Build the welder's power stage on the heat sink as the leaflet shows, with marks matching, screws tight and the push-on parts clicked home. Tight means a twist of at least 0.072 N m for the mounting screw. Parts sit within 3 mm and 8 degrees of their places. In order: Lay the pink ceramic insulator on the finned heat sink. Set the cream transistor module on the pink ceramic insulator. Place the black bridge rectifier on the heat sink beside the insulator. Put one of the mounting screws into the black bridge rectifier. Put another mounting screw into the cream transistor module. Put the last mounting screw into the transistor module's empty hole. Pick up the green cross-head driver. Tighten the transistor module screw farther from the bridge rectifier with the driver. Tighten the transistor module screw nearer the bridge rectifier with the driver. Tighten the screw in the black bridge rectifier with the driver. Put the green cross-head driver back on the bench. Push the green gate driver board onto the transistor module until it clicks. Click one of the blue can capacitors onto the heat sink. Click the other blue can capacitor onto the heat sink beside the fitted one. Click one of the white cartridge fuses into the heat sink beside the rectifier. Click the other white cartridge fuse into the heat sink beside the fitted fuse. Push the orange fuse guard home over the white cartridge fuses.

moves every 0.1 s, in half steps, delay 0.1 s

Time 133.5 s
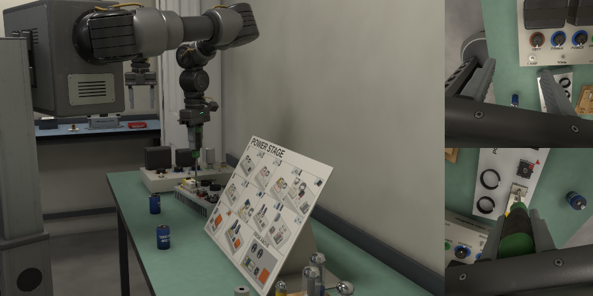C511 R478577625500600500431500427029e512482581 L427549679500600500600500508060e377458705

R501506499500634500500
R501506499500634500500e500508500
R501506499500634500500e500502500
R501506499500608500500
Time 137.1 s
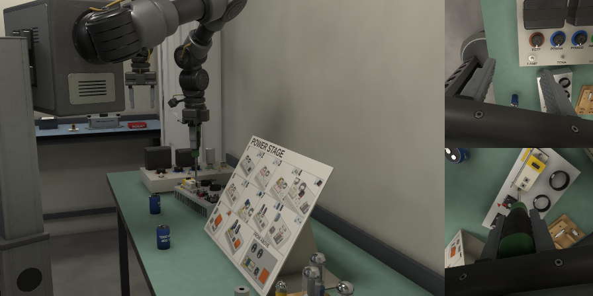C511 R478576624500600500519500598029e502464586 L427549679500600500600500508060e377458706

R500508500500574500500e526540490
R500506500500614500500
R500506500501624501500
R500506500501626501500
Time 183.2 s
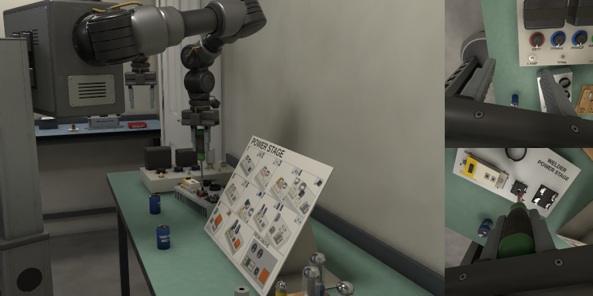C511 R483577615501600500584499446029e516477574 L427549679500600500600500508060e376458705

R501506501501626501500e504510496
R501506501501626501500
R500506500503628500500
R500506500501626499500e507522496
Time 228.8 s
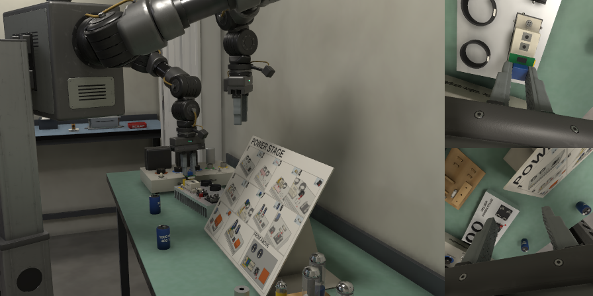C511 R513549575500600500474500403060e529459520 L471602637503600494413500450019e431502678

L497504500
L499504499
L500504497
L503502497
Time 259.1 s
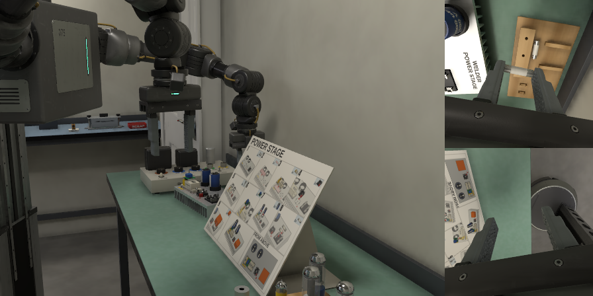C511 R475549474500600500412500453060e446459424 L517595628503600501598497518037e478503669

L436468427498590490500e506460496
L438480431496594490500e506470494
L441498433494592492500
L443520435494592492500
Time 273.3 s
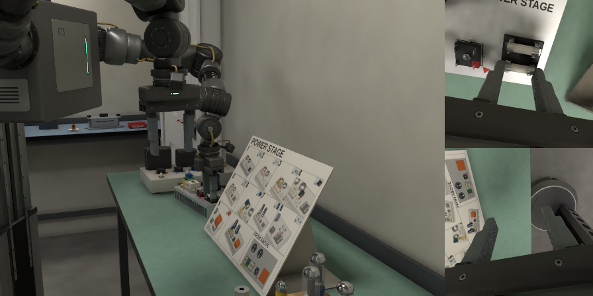C511 R475549474500600500412500453060e446459424 L490610600501600500545500411037e487507651

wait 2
L498506500
L498498500
hold
L498496498
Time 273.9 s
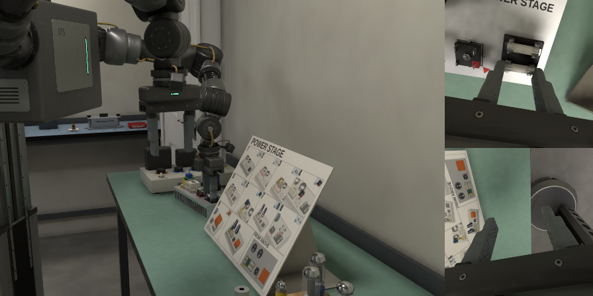C511 R475549474500600500412500453060e446459424 L490610600501600500545500411037e487507651

hold
hold
hold
L498498500500500500512
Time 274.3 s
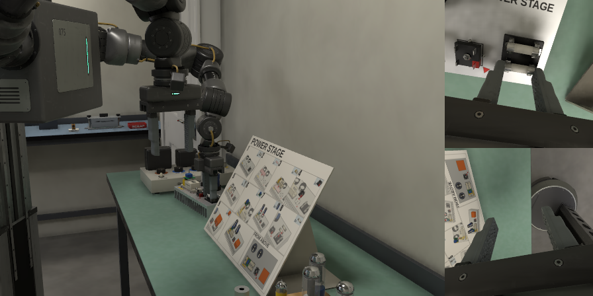C511 R475549474500600500412500453060e446459424 L490610600501600500545500411037e487507651

hold
L498500500
L500500500
hold
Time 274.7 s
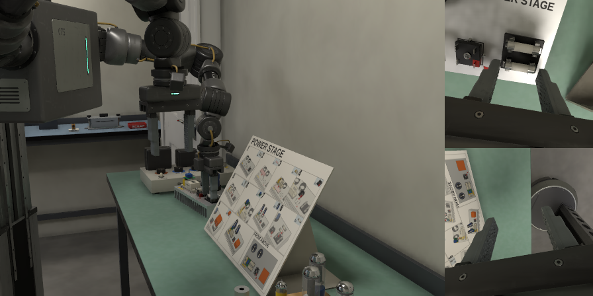C511 R475549474500600500412500453060e446459424 L490610600501600500545500411049e487507651

hold
L500478500500498500531
L500452504500496500500
L500424518500492500500e498440522
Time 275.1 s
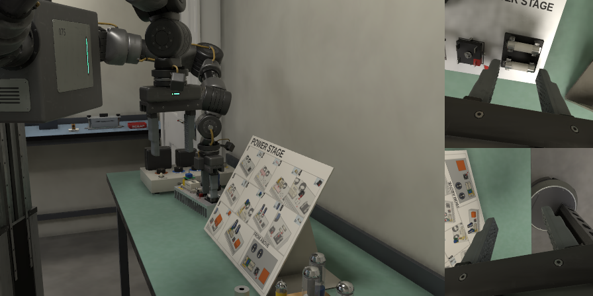C511 R475549474500600500412500453060e446459424 L490606600501600500546500411056e487505652

L499410536500488502500e487430546
L499414564500486502500e473432567
L498430588500482500500
L498452608500480500500
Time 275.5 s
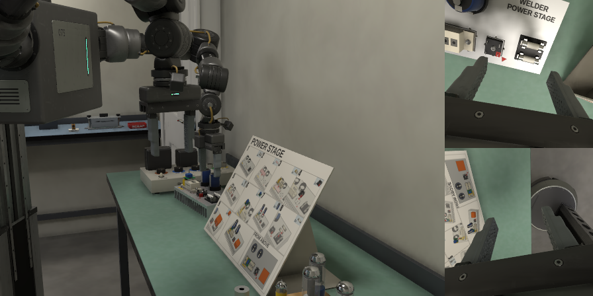C511 R475549474500600500412500453060e446459424 L490590610500600500554500416080e482492664

L497468616500478500500
L497484618500478502500
L497494618500476500500
L499500620502476500500
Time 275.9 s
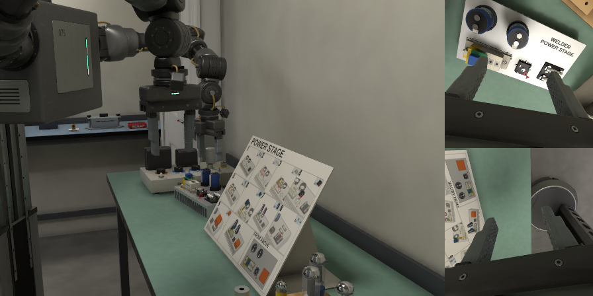C511 R475549474500600500412500453060e446459424 L489586633500600499566499425080e467490683

L499502620502474500500e422498568
L497504618502474500500
L497504618500472500500
L497504620500472500500
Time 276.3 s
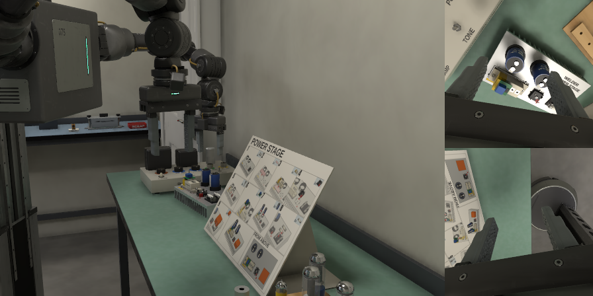C511 R475549474500600500412500453060e446459424 L489586656500600500578500437080e452490695

L499502620500472500500
L499502618502472500500
L499502620502472500500
L499502618500472500500
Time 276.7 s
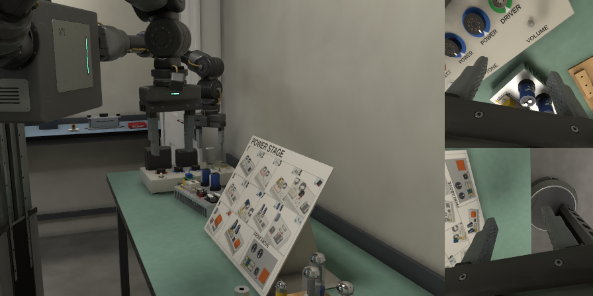C511 R475549474500600500412500453060e446459424 L489587679500600500588500453080e439492702

L499504618500472500500
L497504618502472500500
L497504620502472500500
L499504620502474498500
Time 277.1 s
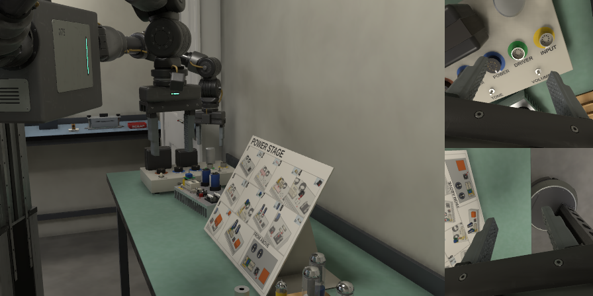C511 R475549474500600500412500453060e446459424 L488587702500600500595500470080e433493705

Re500500502 L499508618502476498500e506498498
L499518616502476500500
L501528614502478500500
L500546606500480500500
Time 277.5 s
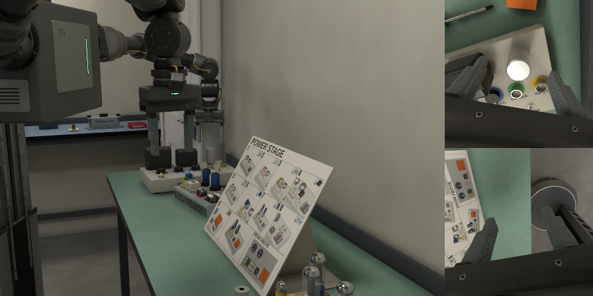C511 R475549474500600500412500453060e446459424 L488591724500600500599500486080e437494703

L500564594500482500500
L500584574502484500500
L501592550502486500500
L499584526502490500500
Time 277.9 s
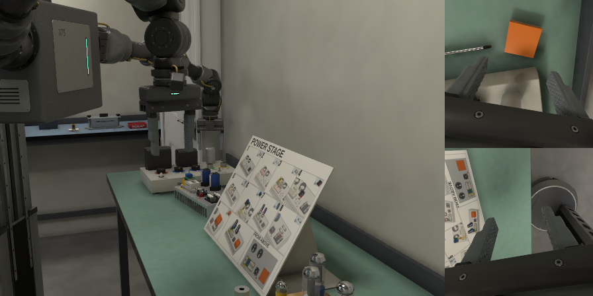C511 R475549474500600500412500453060e446459424 L488602739500600499600500496080e447502698

L500564508
L500538500
L500516498500498500500
hold
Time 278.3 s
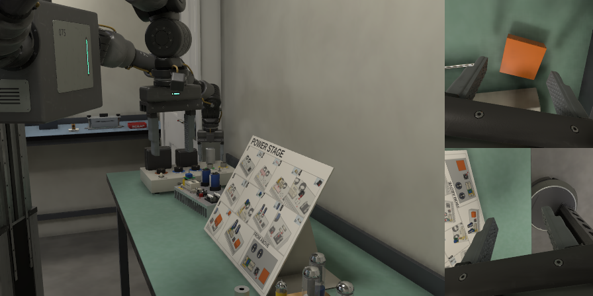C511 R475549474500600500412500453060e446459424 L488613741500600500600500500080e453517691

hold
hold
L502518506500504498490
L504534512500508498500
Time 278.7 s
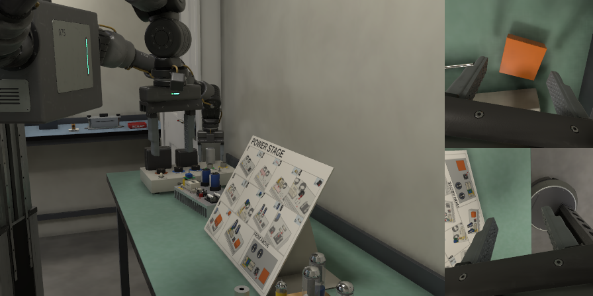C511 R475549474500600500412500453060e446459424 L488614741500600500600500500080e453518690

L504546510502508500500
L504542504
L502528498500502500500
hold
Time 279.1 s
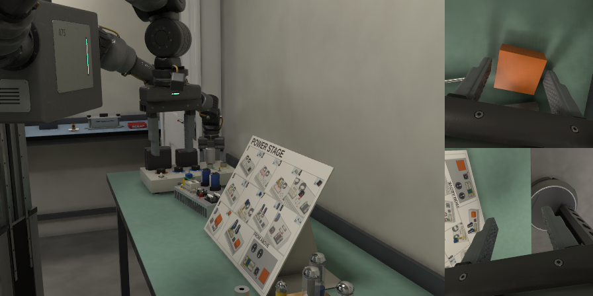C511 R475549474500600500412500453060e446459424 L488622742500600500600500496070e453531685

hold
L500498502500500500460
L500500502500500500460
L500500500500500500460
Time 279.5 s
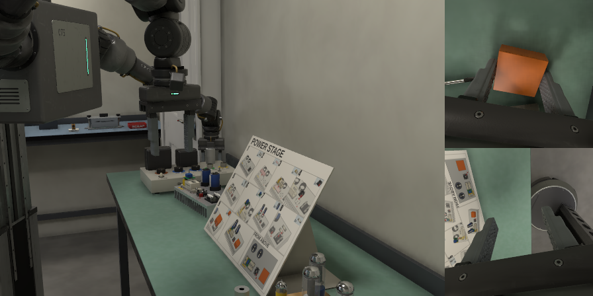C511 R475549474500600500412500453060e446459424 L488622742500600500600500496055e453532685

L500500500500500500490e500490506
L500500500500500500490e500490506
L498500500500500500490e500494504
Le502498500
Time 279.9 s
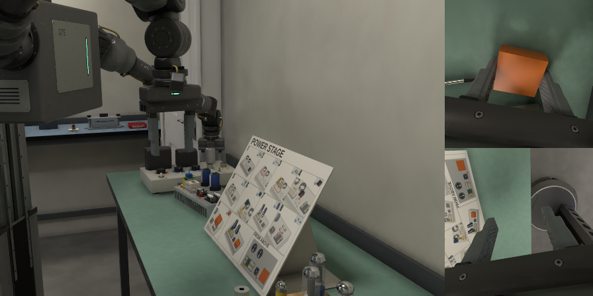C511 R475549474500600500412500453060e446459424 L488622742500600500600500496055e453530685

L500500500
hold
hold
hold
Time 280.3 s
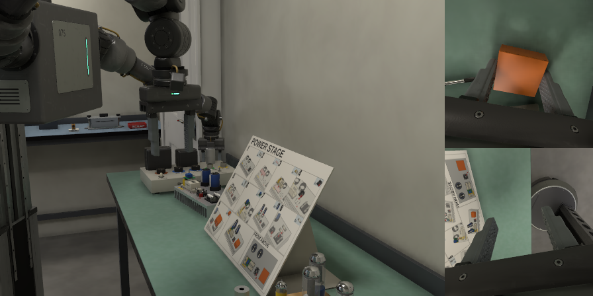C511 R475549474500600500412500453060e446459424 L488622742500600500600500496055e453531685

L500476500502502500500
L500448500
L502414492500506500500
L502394482498512500500
